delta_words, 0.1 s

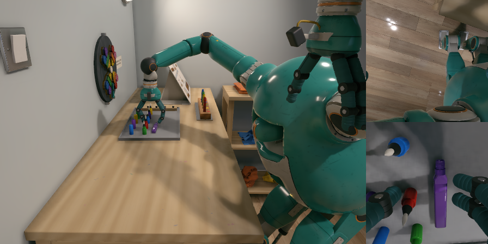R -139 395 1092, 1 100 0, 100 -1 -3, 55, tips 0 -37 145, 12 36 147, -12 35 146. L 238 132 433, 0 100 0, -25 0 97, 126, tips 0 75 145, 12 -74 147, -12 -74 147. Base. Camera 441, 0 35 94, 100 0 0

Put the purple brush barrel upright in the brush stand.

R down 6 open 1t500500500i500500500m500500500 L right 0 B500500500
